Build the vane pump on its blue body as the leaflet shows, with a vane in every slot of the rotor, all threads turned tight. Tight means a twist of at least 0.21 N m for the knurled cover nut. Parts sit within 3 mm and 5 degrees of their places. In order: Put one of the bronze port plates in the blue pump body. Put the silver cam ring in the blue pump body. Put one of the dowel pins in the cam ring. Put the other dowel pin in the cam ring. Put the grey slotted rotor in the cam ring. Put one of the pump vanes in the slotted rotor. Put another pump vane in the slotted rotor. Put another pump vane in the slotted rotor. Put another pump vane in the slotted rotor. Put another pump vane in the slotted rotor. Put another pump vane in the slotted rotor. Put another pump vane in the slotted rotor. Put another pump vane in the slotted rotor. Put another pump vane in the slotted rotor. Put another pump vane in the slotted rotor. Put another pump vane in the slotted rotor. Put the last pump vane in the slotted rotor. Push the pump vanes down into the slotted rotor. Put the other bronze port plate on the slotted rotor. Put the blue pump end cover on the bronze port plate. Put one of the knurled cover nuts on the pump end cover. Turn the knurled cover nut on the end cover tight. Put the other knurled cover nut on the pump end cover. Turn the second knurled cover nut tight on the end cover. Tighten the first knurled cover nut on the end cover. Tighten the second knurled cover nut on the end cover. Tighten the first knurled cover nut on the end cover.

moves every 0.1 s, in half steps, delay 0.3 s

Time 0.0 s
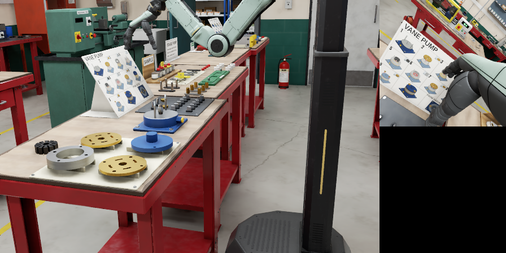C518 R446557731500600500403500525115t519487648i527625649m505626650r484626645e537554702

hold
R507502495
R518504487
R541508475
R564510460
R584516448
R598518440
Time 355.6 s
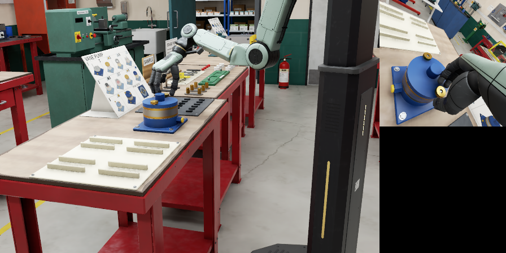C518 R478596660495600497412494452037t519528649i531585650m508585650r487549579e570556626

R500500500500504500500t500504500i500495500m500495500
R500500500500514502500t500504500i500495500m500495500
R500500500500526500500t500504500i500495500m500495500
R500500498500534500500t500499500i499500500m500499500
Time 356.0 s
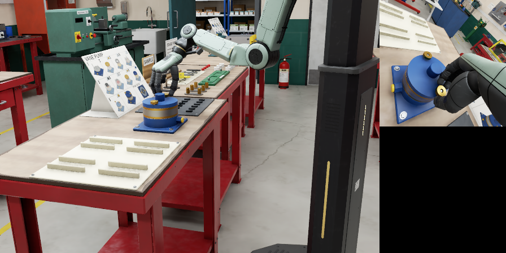C518 R478597660496600498412495453029t519532649i531580650m508580650r487549579e570556626

R500500498500534502500t502514496i498493498m499493497r500500499
R502500500500534502500t503529489i498486495m499486493r500500496
R502500500500534500500t505541483i497479493m499480491
R500498498500534500500t506539484m499480491r500500496
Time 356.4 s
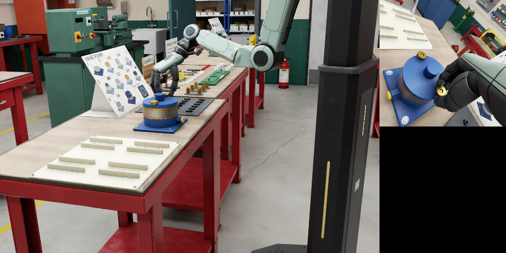C518 R478597660495600499404495472023t519534649i531577650m508577650r487549579e574557623

R498498498500534500500r500500497
R500498500500534500500i497482493r500500497
R500498500502534502500t511539483r500500497
R500500500502534502500t512539483m499479490r500501497
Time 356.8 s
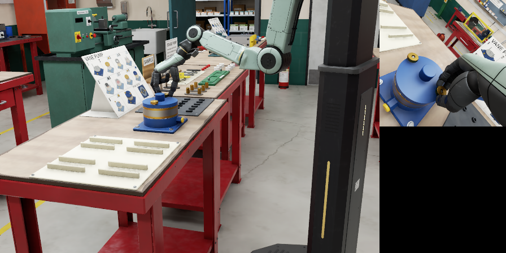C518 R478597659495600500400495498019t515537648i531574650m508576650r487549574e579558617

R497498497500532500500t514536484i496481493m499482492r500501497
R498498498500520500500
Rt516536485r499501498
hold
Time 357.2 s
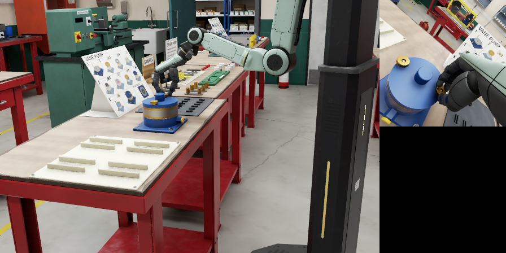C518 R478597660495600501402495520011t512542646i531571649m508572648r487549571e583559614

Rt517537483r499502498
Rt513529489i497484494m500486494r500501499
R497498497t502510497i499494498m500497498r501500500
R497496497t497498500i500500499m500503500r500499502
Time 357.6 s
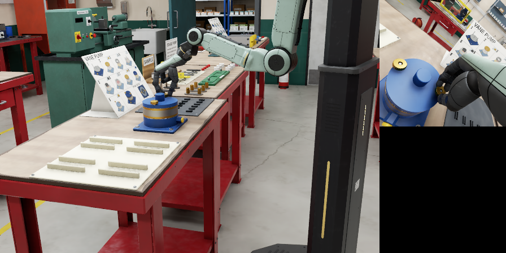C518 R478596660495600502404495529011t514541647i531572650m507571649r486551568e584559613

R497494497i500500499
R499494496t499499500i499500500m500502500r500499501
Rt500499500i500501500m500502500
Rt500498499i500503500m500503499
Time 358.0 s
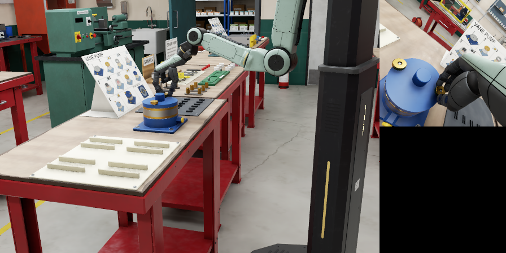C518 R478596660495600502404495529015t513539648i531574650m507572649r486551569e584559613

R500500498500492500500t503494500i500507500m501507500r500499503
R500500500500480500500t506489500i500512500m501511500r500499506
R500500502500468500500t506492501i500507500m501511500r500499507
R501500504500458500500t504496501m501504500r500499507
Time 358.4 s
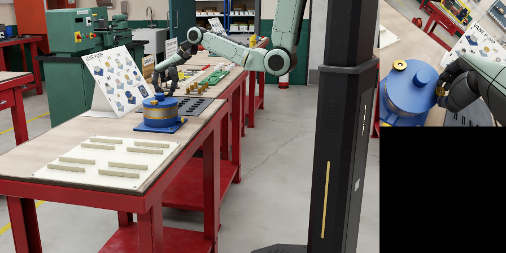C518 R478596659495600502404495528021t512536647i531576650m507577649r486550569e584559613

R500498502500450500500m500499500
R500498502500448498500t501501500
R498500502500446498500r500500501
R500502502498446498500
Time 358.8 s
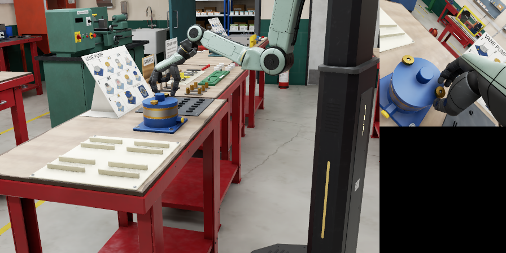C518 R478595659494600501400494501040t519527648i531585650m508587649r487548578e581559615

R500504502498456500500
R500504502500470500500
hold
R500500500
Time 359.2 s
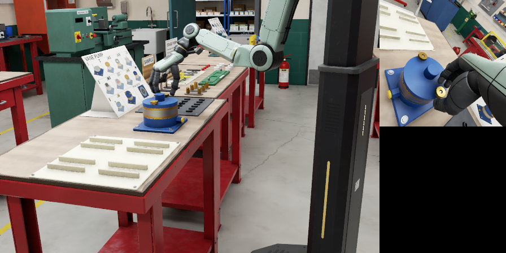C518 R478596660495600498408495462038t519528648i531584650m508585649r487548579e573557623

R500502500500500500500
hold
R500500500
Ri500499500
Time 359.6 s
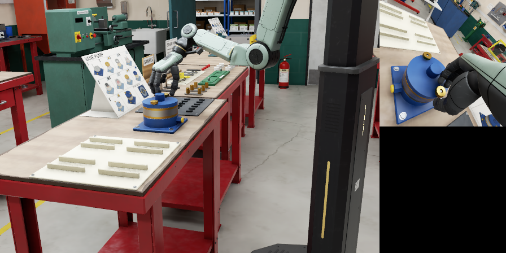C518 R478596660495600498412495453038t519528648i531584650m508585649r487548579e571556626

Rt500504500i500496500m500496500
R500500500498498498500
Ri500496500m500496500
R500500502500500500500t500503500i500496500m500496500
R500500500i500496500m500496500
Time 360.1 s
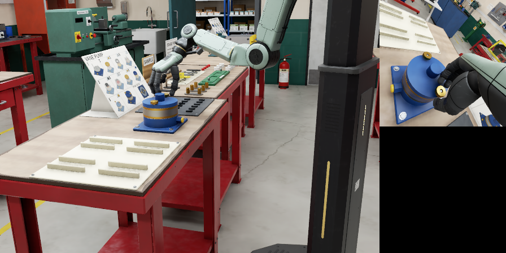C518 R478596660495600498412495453036t519529648i531583650m508584649r487548579e571556626

R500500500500502500500t500503500i500496500m500496500
R500500500500514500500t500503500i500495500m500496500
R502500500500526500500t500499500i499500500m500499500
R502500498500532500500t501513497i498494498m500495498r500500499
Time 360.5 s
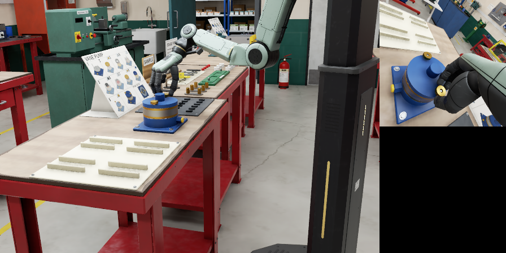C518 R478596660496600497412495453027t519533648i531578650m508579649r487548579e570556626

R502500500500538500500t504528490i498487495m500487494r500500497
R500500500500548500500t505539484i497480493m499481491r500500496
R500500498502558500500t505531489i498484495m499485494
R500498498502560502500t507528490i497486495r500500497
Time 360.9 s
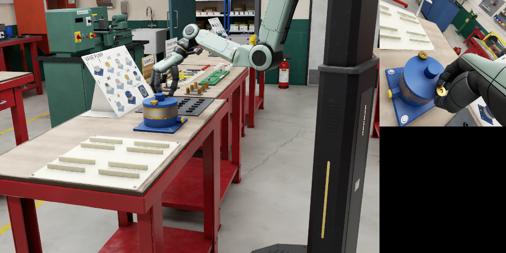C518 R478596660495600498407495465025t519533648i531577650m508577650r487548579e574557623

R498498500502560502500t510532488i497486495m500483493r500500497
R498498500500560500500t510534485i497485494m500483492r500500497
R498498500500558500500r500501497
R498500502500558502500t510532486r500501497
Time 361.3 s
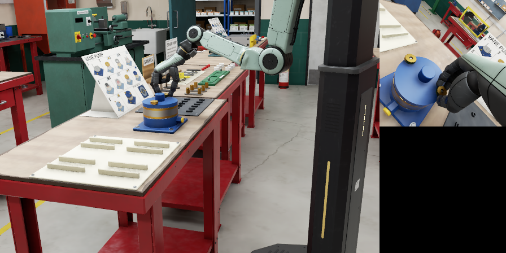C518 R478597659496600500400496503019t514537647i531573649m508577650r487548575e581559615

R498498502500548502500t513531487i497488495m498482492r500501497
R501498504500526500500
R501498504t517532487m498481491r500501498
hold
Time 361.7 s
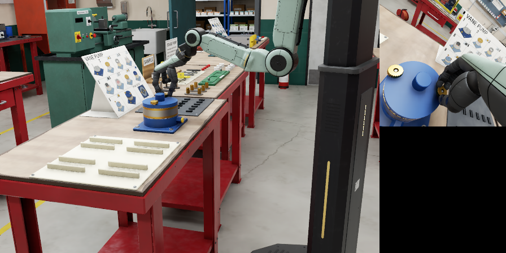C518 R478597659495600502413495550013t509541646i531570648m509576649r487549571e585559611

hold
Rt518533486i496486494r500502499
hold
Rt511521493i497491497m500488495r500501500
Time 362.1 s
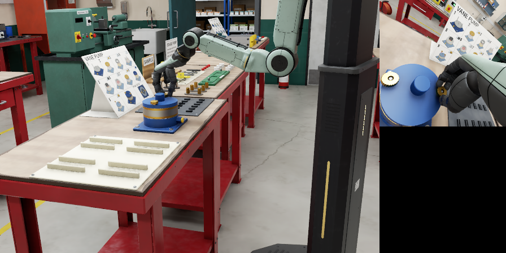C518 R478596659495600503419495559015t508540646i532571648m507577649r486550568e585559611

R501496504500502498500t501504499i500498499m500498499r500499501
Rt499500500i501500500m500501500r500498501
R500494502
Rt500501500i499500500m500501500
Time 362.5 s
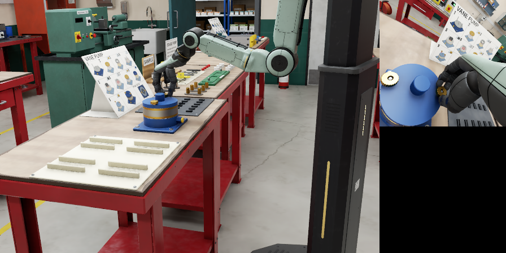C518 R478596659495600503419495559016t509539646i532572649m507577649r486552567e585559611

R502496500i499501500m500501500
R502498500500496500500t501498499i499504500m500504500
R500500500500488500500t506491500i499509500m500507500r500499504
R500502500500480500500t508491501i499511500r500499506
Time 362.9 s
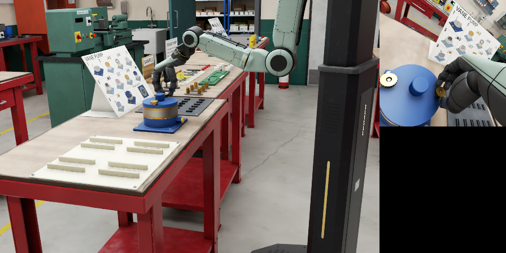C518 R478595659496600503420495560021t508536647i533574649m508578650r486550568e584559611

R500500502500468500500t508494502i499506501m500503500r500498507
R500500502500458500500t505498502m501499500r500499507
R500500502500456500500t503500501
R500500502500456500500m500499500
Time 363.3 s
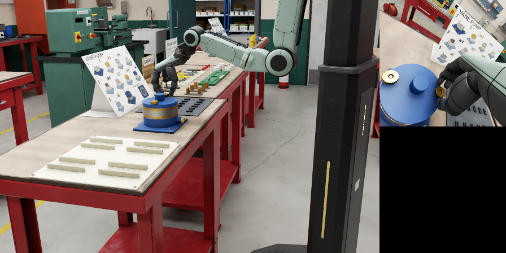C518 R478595659496600503415495553035t513530647i532582649m508585650r487549572e585559612

R500498502498454500500t501500500r500500501
R502500502498452500500t501500500r500500501
R500500502500450500500
R500500502500446500500
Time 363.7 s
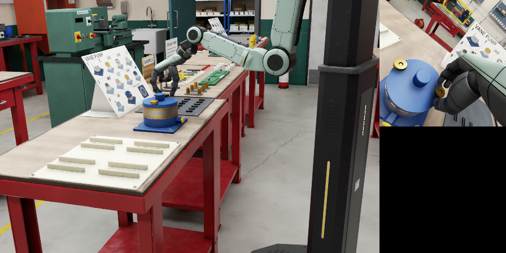C518 R478595660495600502403495522037t518528649i531584650m508584650r487548579e583559614

R500500502500444498500
R500502502500448498500
R500504502498460500500
R500504500498474500500
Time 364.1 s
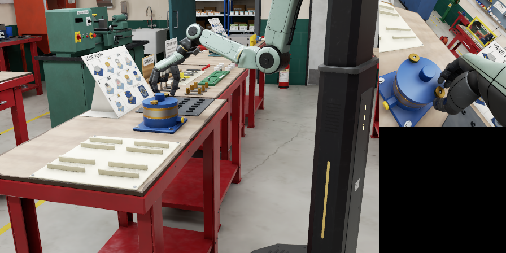C518 R478595660494600499402494483037t519528649i531584650m508584650r487548580e577558620

hold
R500500500
hold
hold
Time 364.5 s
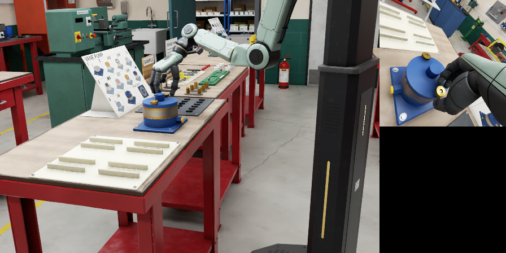C518 R478596660495600497412494454037t519528649i531584650m508584650r487548580e571556626

R500496500
R500488500
R500476500
R499466496
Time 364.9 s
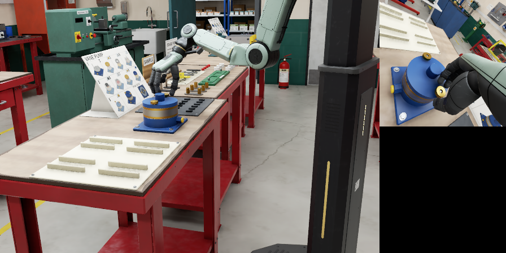C518 R478596660495600497412494453037t519528649i531584650m508584650r487548580e570556626

R495458485
R491458469
R484468448502498500500
R478482427
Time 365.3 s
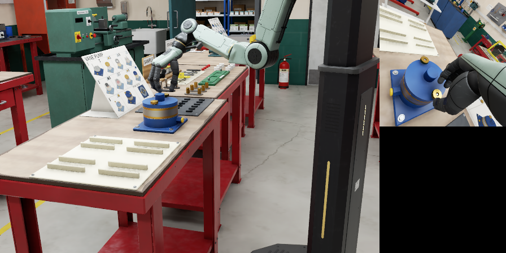C518 R478591659495600497412494453037t519528649i531584650m508584650r487548580e570555627

R473496416
R473508414
R478522429
R486532448
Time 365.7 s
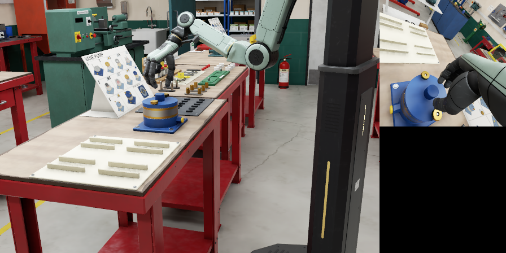C518 R474584646496600498412495453037t519528649i531584650m508584650r487548580e569556624

R492538471
R495540489
R499534496
R502524498
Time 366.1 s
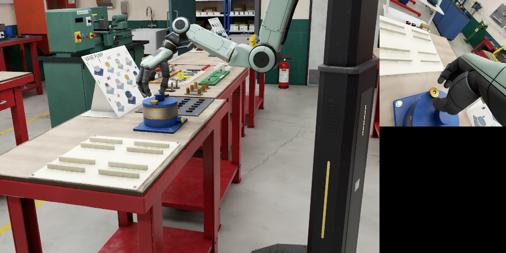C518 R470589632496600498412496452037t519528649i531584650m508584650r487548580e571557618

R500514500
R500508502
hold
hold
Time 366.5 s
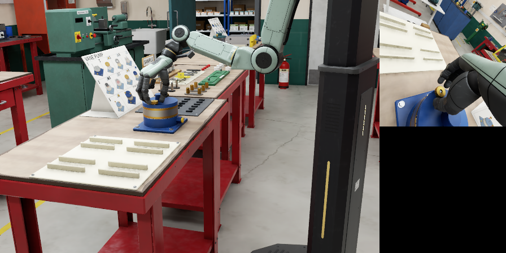C518 R470596631496600498412495453037t519528649i531584650m508584650r487548580e573557617

hold
hold
hold
hold
Rt500499501
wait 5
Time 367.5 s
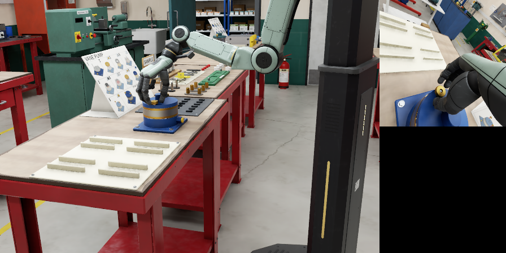C518 R470596631496600498412495453036t520529649i531584650m508584650r487548580e573557617

Rt500498500
hold
hold
hold
Rt499498500
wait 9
Rt500499501
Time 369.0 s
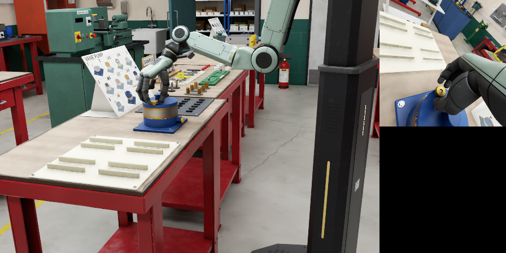C518 R470596631496600498412495453037t519528648i531584650m508584650r487548580e573557617

hold
Rt501500500
hold
hold
hold
